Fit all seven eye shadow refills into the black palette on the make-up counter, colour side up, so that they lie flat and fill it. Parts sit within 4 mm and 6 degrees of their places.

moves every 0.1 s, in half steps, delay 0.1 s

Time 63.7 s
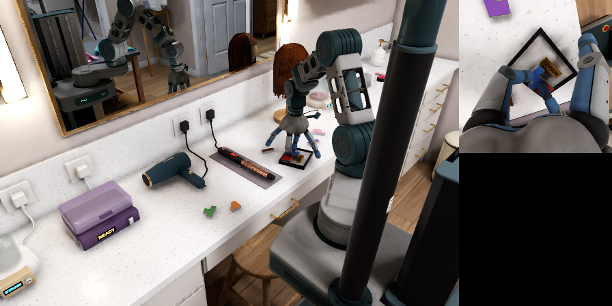C534 R556686534500600500454500411017t500483656i608500650m500518656r392500650e573572484

Ri513500490r488500490
Rr492500493
hold
hold
hold
R500488500
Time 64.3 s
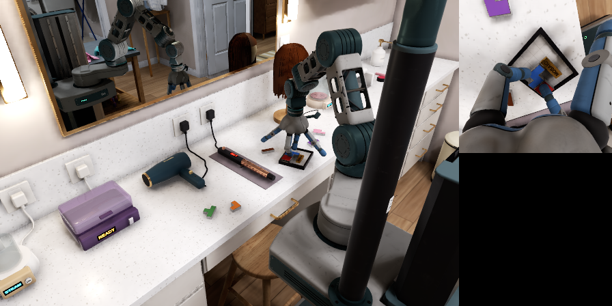C534 R556686534500600500454500411030t500475657i624500639m500524657r377500639e573572484

R497478501t500494500m500506500
R486478507500510500500t500492500m500508500
R472486514500522500500
R454492523500540500500t500497500
R446496528500556500500e467514520
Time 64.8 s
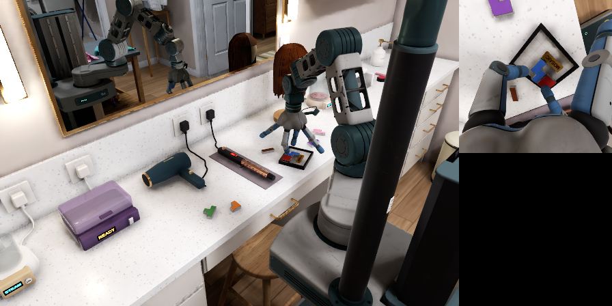C534 R553682536500600500447500415043t500468657i624500638m500531657r376500638e571571483

R440500530500568500500e462518525
R440502530500570500500e458518525
R444504527500558500500e460518521
R453506522500544500500
R468504516500528500500
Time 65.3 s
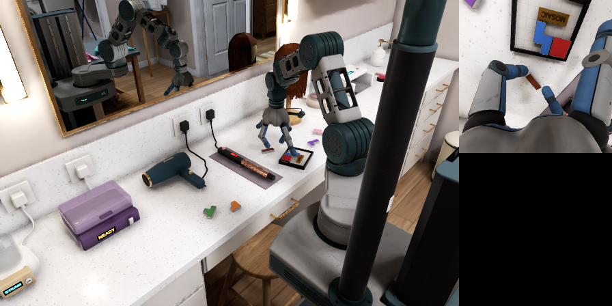C534 R538682543500600500410500456045t500468657i624500638m500532657r376500638e561575489

R480502511502516501500
R491500505
R497500501500502500500
hold
hold
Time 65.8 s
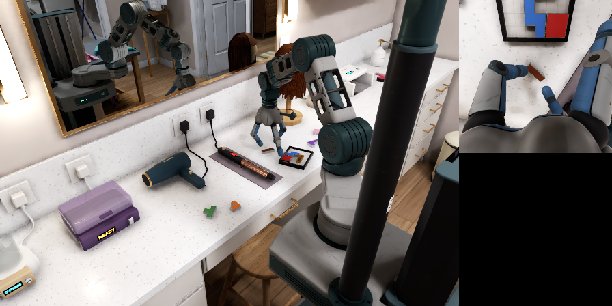C534 R533683546500600500405500470045t500468657i624500638m500532657r376500638e557577491

hold
R500506500
R498514499
R498524499
R498530499t500505500m500495500
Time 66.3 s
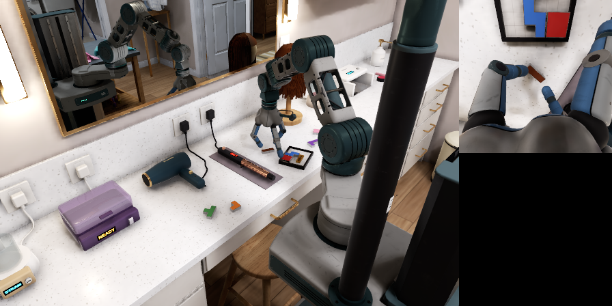C534 R532685546500600500405500470045t500468657i624500638m500532657r376500638e557578492

R500526500
R500518500t500505500m500495500
Rt500501500m500499500
Rt500504499i499500501m500494498r501500501
R500504500t500507498i496500504m500489496r504500504
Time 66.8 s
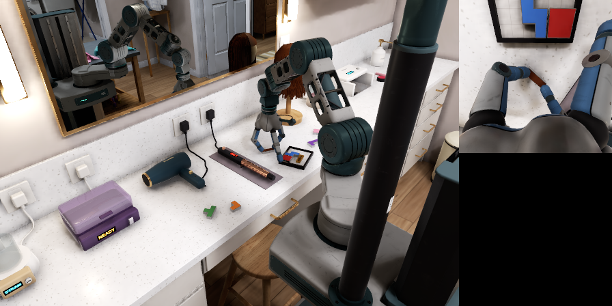C534 R532689546500600500405500470036t500473657i624500638m500528657r376500639e556580494

Rt500508497i493500506m500487495r507500506
Ri493500506r507500506
Ri493500506r507500506
Ri493500505r507500505
Ri493500505r507500505
hold
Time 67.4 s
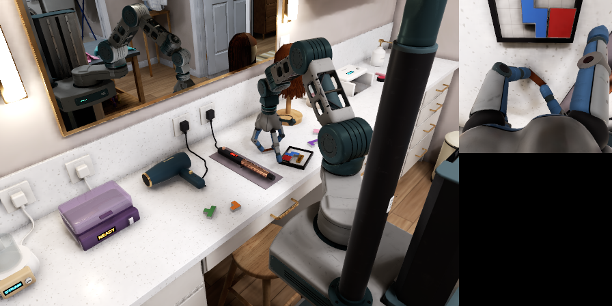C534 R532689546500600500405500469033t500474657i615500646m500526657r385500646e556580494

R500498500i493500504r507500504
R500486500
R503470497i494500504r506500503
R511456490500496500500i494500503r506500503
R527460479500486500500i494500503r507500503
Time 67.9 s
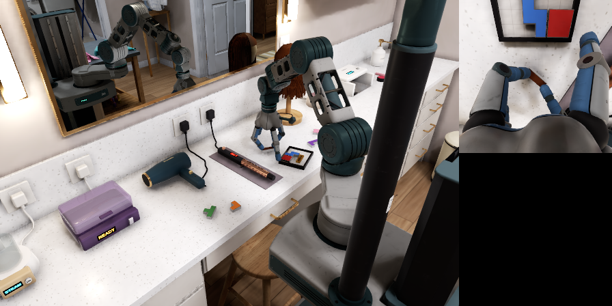C534 R533686546500600500405500469033t500474657i606500652m500526657r395500652e557579493

R546474466500472500500i498500501r507500503
R564488455500456500500i497500501
R575496446500442500500i497500501
R577502442500436500500
R576506444498438499500
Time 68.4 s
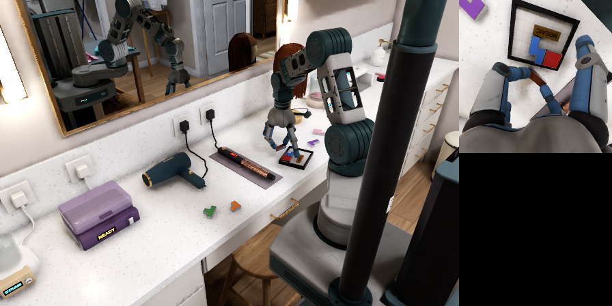C534 R546680536500600501419500442033t500474657i599500655m500526657r402500655e567571483

R569508450498446499500
R557508458500458500500
R543506467500472500500
R530504478498484499500
R516504490
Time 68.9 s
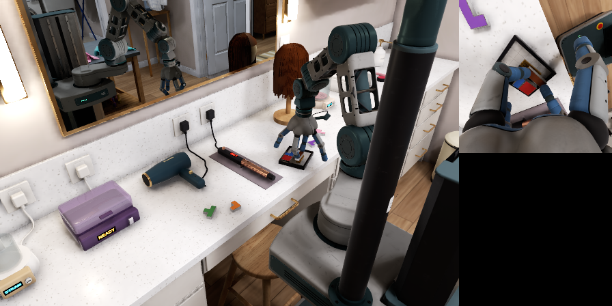C534 R562682524500600501451500413033t500474657i598500655m500526657r403500655e579566475

R504502495
R501500498
hold
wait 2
R500508500500498500500
R500518500
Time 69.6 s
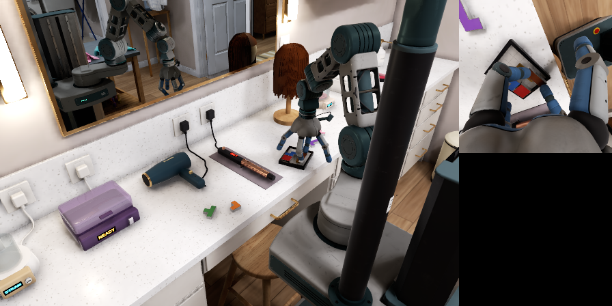C534 R564682522500600500454500411033t500474657i598500655m500526657r403500655e580566474

R500518500
R500512500
R502506496
hold
R501504498
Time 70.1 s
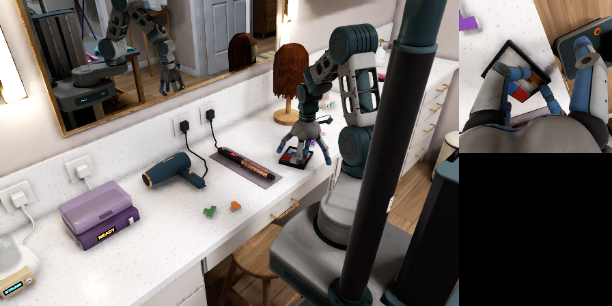C534 R565686522500600500454500411033t500474657i598500655m500526657r403500655e579567476

R501506498r499500500
R499504497t500503498i507500497m500493497r493500497
Rt500497500i515500491m500501499r483500490
Rt500493501i520500488m500506501r480500487
Rt500493501i515500490m500508501r481500487
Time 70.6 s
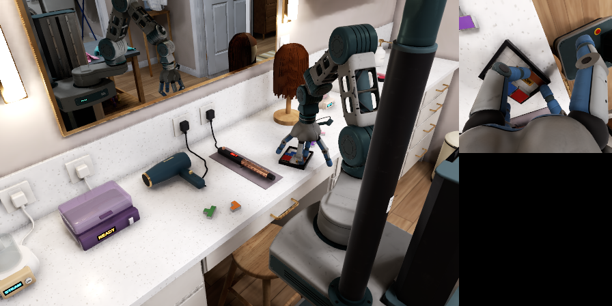C534 R565687522500600500454500411033t500474656i603500653m500526657r397500653e579568476

Ri513500490r487500490
Ri509500492r492500494
Rm500501500
hold
Ri501500499
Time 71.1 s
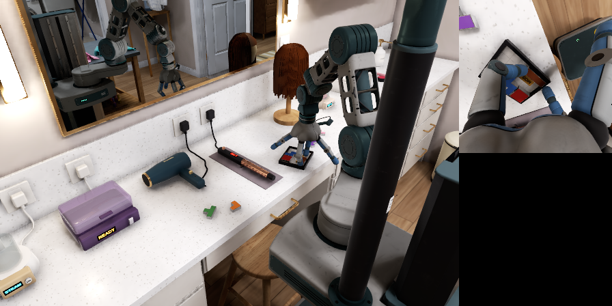C534 R564687522500600500455500411048t500467657i623500639m500533658r376500639e579567476

hold
hold
R500488500
R500478496t500506500m500495500
R497476483500502500500t500510500
R491480467500506500500t500505500m500495500
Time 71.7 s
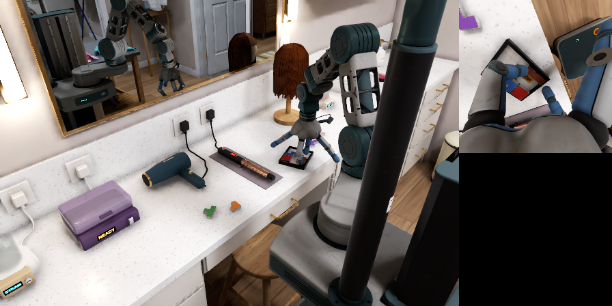C534 R564684521500600500454500411043t500469658i624500638m500531658r376500638e580567475

R478484446500514500500t500505500m500495500
R463488426500522500500m500495500
R448492417500528500500t500501500m500499500
R437496416498532499500t500505498i498500502m500494497r501500501e496490456
R430496418498536499500t500501500i501500500m500499500r500500499e498496466
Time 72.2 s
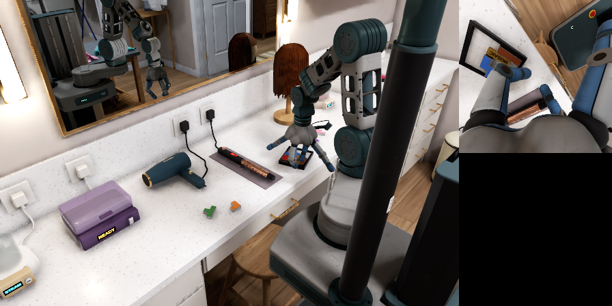C534 R555680504500600501439501421031t500476658i624500638m500526657r376500638e579562463

R426496420497540501500t500503499i499500501m500495499r501500500e492498474
R419498426499542502500t500504498i495500504m500492497r504500503e484500482
R414500428499544502500t500507497i493500506m500489496r506500505e474506488
R415500431497546501500t500498501i502500499m500502501r499500500e463506494
R412500432497546501500m500506503
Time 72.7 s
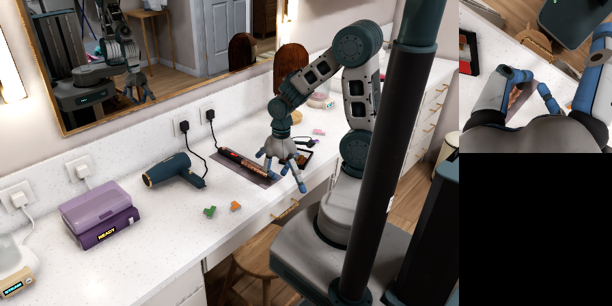C534 R535680484500600501414501449014t500483655i619500642m500516654r380500641e575561456

R411502435497546501500r496500496
R409502439499546502500
R407502443500546500500
R407502445500544500500
R404504450499542502500
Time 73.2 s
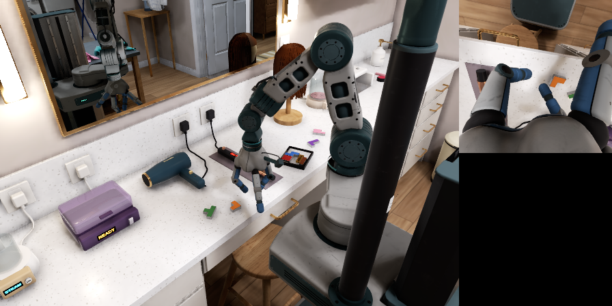C534 R511680467501600501401501488027t500477657i624500638m500523657r376500638e560562455

R402504455499538502500
R401506462499534502500
R405508468499528502500
R420506479499522502500
R435506488500516500500
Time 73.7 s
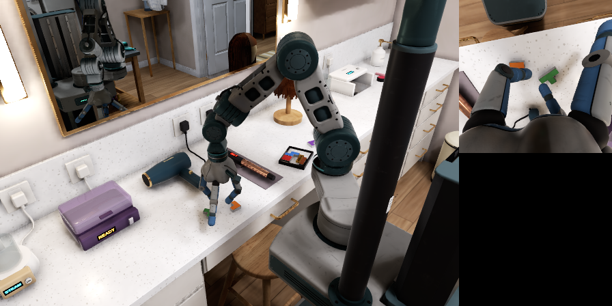C534 R485682457500600500402500520027t500477657i624500638m500523657r376500638e539567453

R454504495499510502500
R472504498499506502500
R489500500
hold
hold
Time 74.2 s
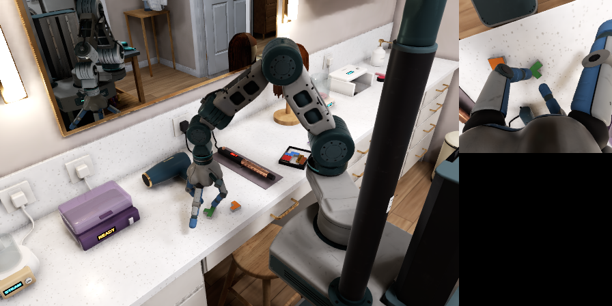C534 R477683456500600500404500527027t500477657i624500638m500523657r376500638e530570452

R500500500
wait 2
R502506501
R504514500
R504524500
R503530499t500504500m500495500
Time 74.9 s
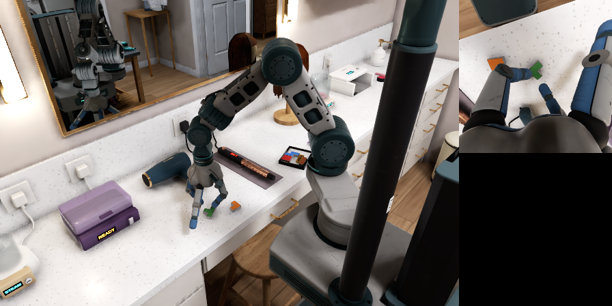C534 R477684456500600500404500527027t500477657i624500638m500523657r376500638e530570452

R501526498
R500518500500502500500t500505500
Rt500501500m500499500
Rt500503499i499500501m500494498r501500501
Rt500506497i496500504m500489495r505500504
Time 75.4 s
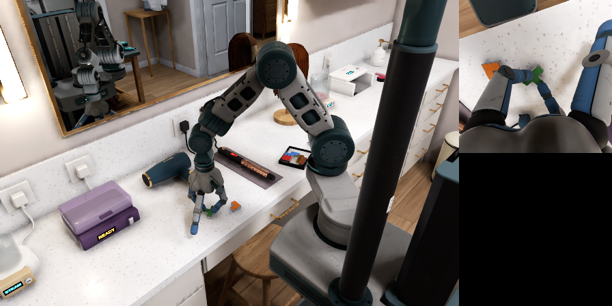C534 R477689455500600500404500527019t500481657i624500638m500519657r376500638e527572453

Rt500508496i493500506m500487494r507500506
Ri493500506r507500506
Ri493500506r507500505
Ri493500505r507500505
Ri493500505r507500505
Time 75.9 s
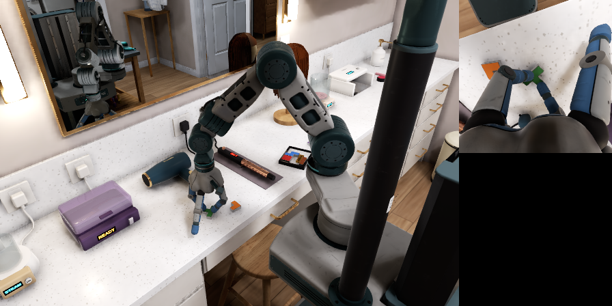C534 R477689455500600500404500527016t500482657i617500645m500517657r383500644e527572453

Ri494500504r507500505
R500498500i493500505r507500505
R500486500i493500504r507500504
R506468501
R514450502i499500500r504500502
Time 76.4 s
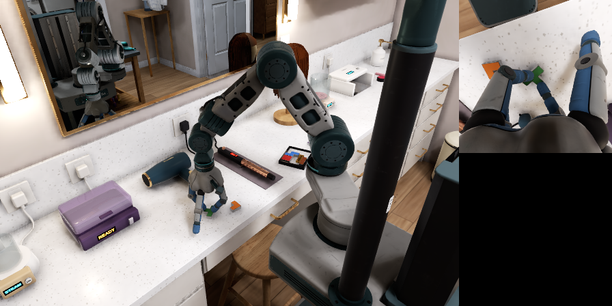C534 R477688455500600500404500527016t500482657i607500651m500517657r394500652e528571452

R536448508i497500501r505500502
R564456514500502500500i495500502r505500503
R586464524500504500500
R595470537500504500500i495500503r504500502
R598478546501504498500r502500500
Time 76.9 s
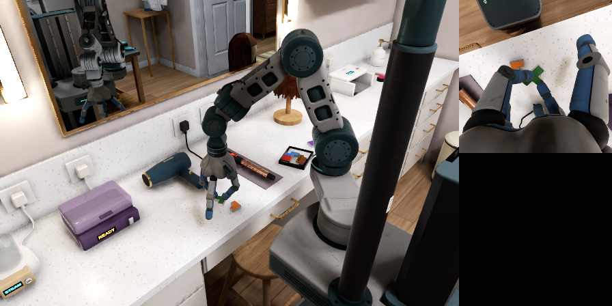C534 R490676458499600500404499529016t500482657i601500654m500517657r400500655e544564453

R594484554501504498500
R592488559499506497500
R590492563499506497500
R589496565501506498500
R588498566500506500500
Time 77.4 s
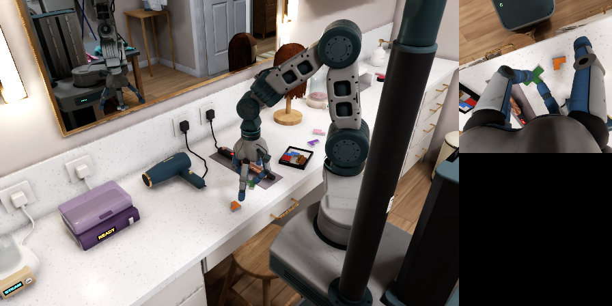C534 R514672473500600500406500533016t500482657i598500656m500517657r403500655e566560454

R586498572500506500500
R583500573501506498500
R581502574501508498500
R580504576501508498500e530508516
R579508578501506498500
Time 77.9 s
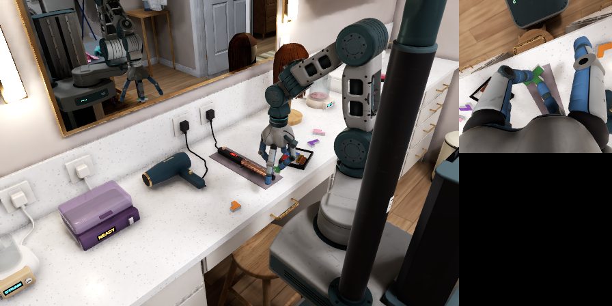C534 R537672492500600500408500538016t500482657i598500656m500517657r403500655e578560455

R576510579502506501500
R570512582502506501500
R569516586501506498500
R563520588501506498500
R554524588
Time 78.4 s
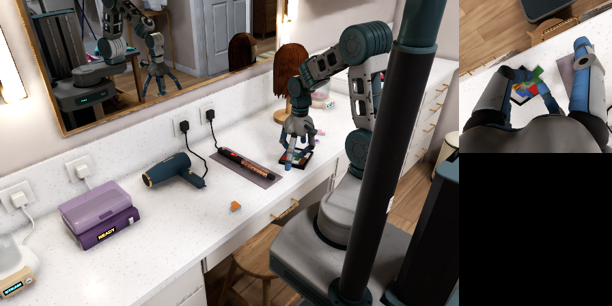C534 R557675513500600499410500543016t500482657i598500656m500517657r403500655e583564464

R544526582503504499500
R534526570
R520522553
R510516535
R503508519
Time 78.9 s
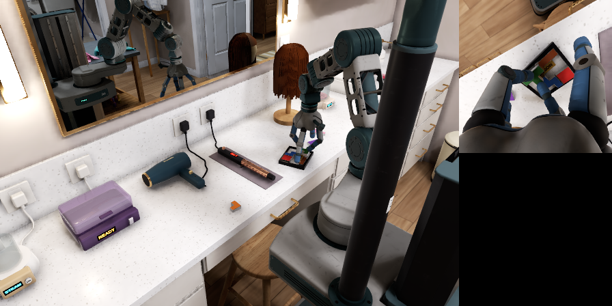C534 R568682533500600499411501546016t500482657i598500656m500517657r403500655e583571479

hold
R499500502
hold
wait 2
R500502500
R501506498
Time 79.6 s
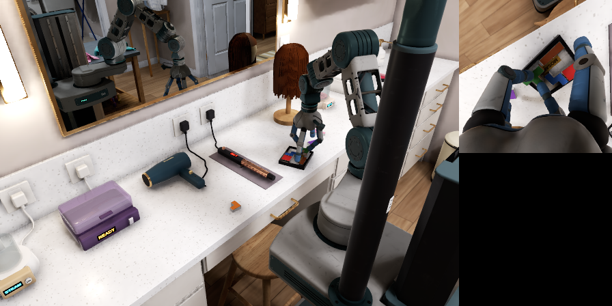C534 R568683535500600500411500546016t500482657i598500656m500517657r403500655e583572481

R501510498
R501510498
R499508497
hold
R499504497
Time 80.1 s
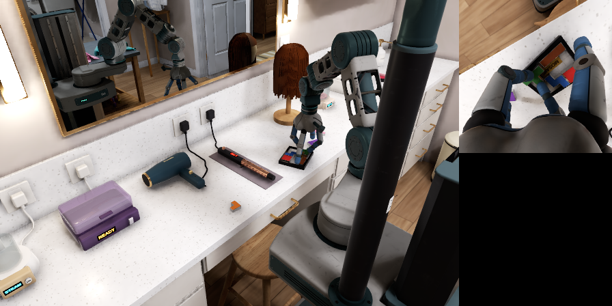C534 R569685535500600500411500546016t500482657i598500656m500517657r403500655e583573482

R498506499500502500500
R502506501
R504504502
R503504499
R501504498i501500499m500489495
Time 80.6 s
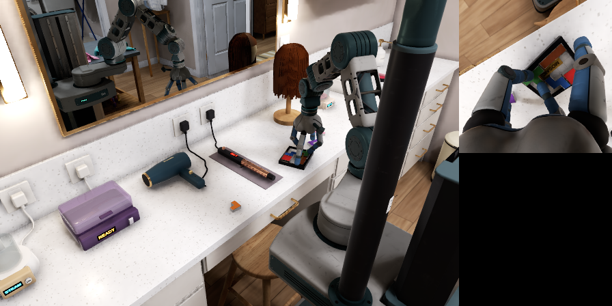C534 R569686535500600500411500546016t500482657i598500656m500517657r403500655e583573483

Rt500504498i507500496m500493496r493500497
Rt500498500i518500489m500501499r482500490
R500500500t500494501i518500489m500506501r481500488
Rt500493501i514500490m500508501r481500487
Ri513500490m500507501r487500490
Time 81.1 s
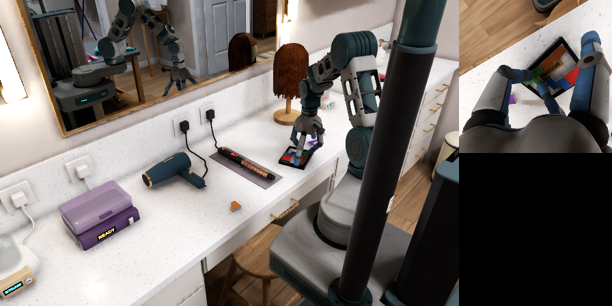C534 R569687535500600500411500546018t500481657i611500648m500518656r389500648e583573483

Rt500498500m500503500
Rm500501500
hold
hold
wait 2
R500490500
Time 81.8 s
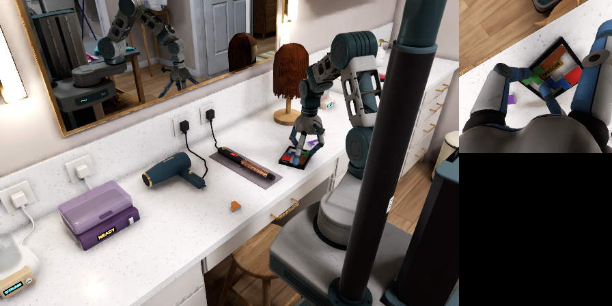C534 R569687535500600500411500546030t500476657i624500638m500524657r376500638e583573483

R502480501500498500500t500493500m500506500
R505476509500492500500t500492500m500508500
R510478522500484500500
R518486537500468500500
R524494548500452500500
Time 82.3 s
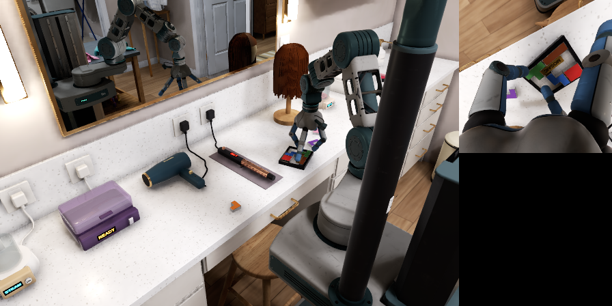C534 R570682537500600500409500541043t500469657i624500638m500531657r376500638e584572482

R529500557500438500500
R530500560500430500500e517536534
R529502557500430500500
R529504553500438500500
R523504546502450501500
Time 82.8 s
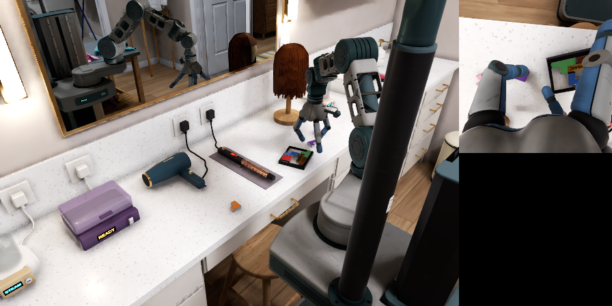C534 R577682551500600499401500487045t500468657i624500638m500532657r376500638e587580490

R518504539503464499500
R514502526503478499500
R510502518500488500500
R505502509500494500500
hold
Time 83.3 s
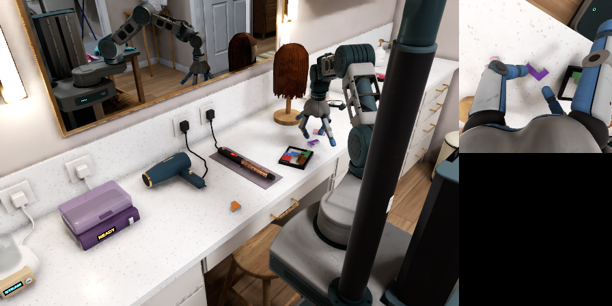C534 R582682560500600500409500458045t500468657i624500638m500532657r376500638e588586496

hold
hold
hold
R500506500
R500514500
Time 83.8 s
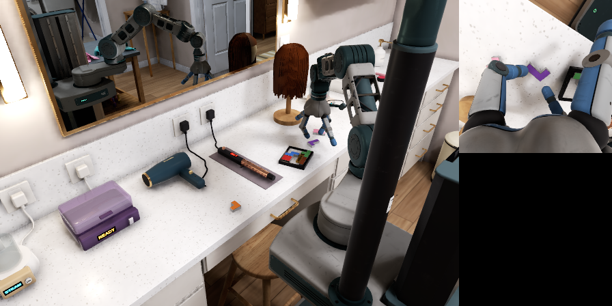C534 R582683560500600500410500457045t500468657i624500638m500532657r376500638e588586496

R500526500
R499530502t500505500m500495500
R500526500
R500516500
R500508500t500501500m500499500
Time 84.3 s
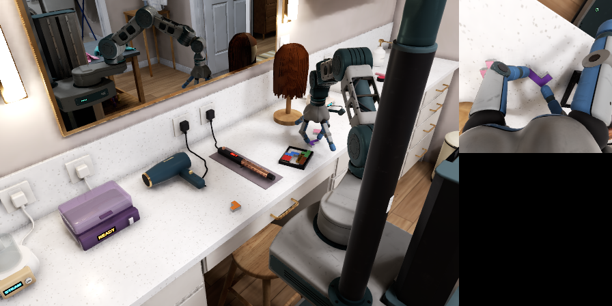C534 R582689561500600500410500457038t500472657i624500638m500529657r376500638e588589498

Rt500503499i499500501m500495498r501500501
Rt500506498i496500504m500490496r504500503
Rt500508497i493500506m500487495r507500506
Ri493500506m500489496
Ri493500506r507500505
Ri493500505r507500505
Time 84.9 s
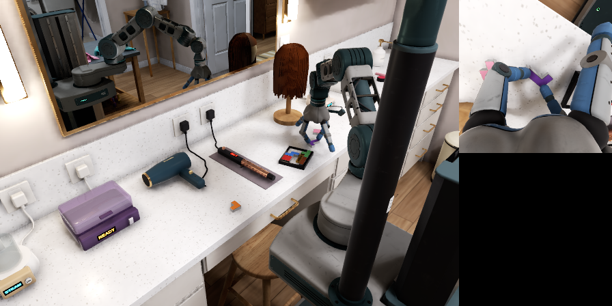C534 R582689561500600500410500457033t500474657i618500643m500526656r382500643e588589498

Ri493500505r507500505
Ri494500504r507500505
R498496499i493500505r507500505
R498484499i493500504r507500504
R497468497i495500503r507500504
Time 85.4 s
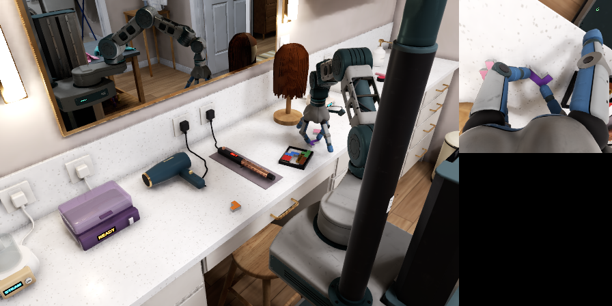C534 R582689561500600500410500457033t500474657i609500650m500526657r391500650e588589498

R492456488500498500500i499500500
R480460471500490500500i498500501r505500503
R465474451500478500500i497500502r504500502
R452490432500464500500
R440498420500452500500
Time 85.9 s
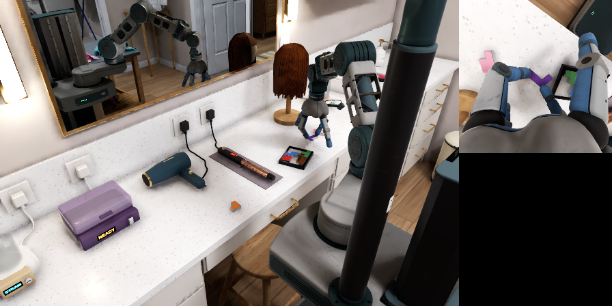C534 R578681555500600500413500450033t500474657i604500653m500526657r399500655e587581492

R436502414500448500500i500500499r502500501
R438504415498448499500e485478451
R446506425498456499500
R454508437497466501500i496500502
R464508453499478502500
